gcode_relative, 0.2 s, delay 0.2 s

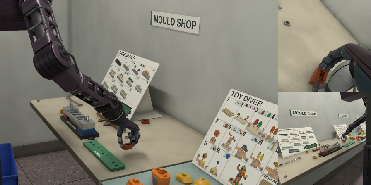R 357 -323 44, 0 0 -100, 100 9 0, 30, tips 13 17 104, 20 59 106, 6 60 105, -8 33 51, -18 33 47. Base. Camera -235 -1455 594, 47 84 -27, 88 -48 4

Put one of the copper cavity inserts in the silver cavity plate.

G91 G1 X0.3 Y0.3 Z5.9 A0.0 B0.0 C0.0 S15.1
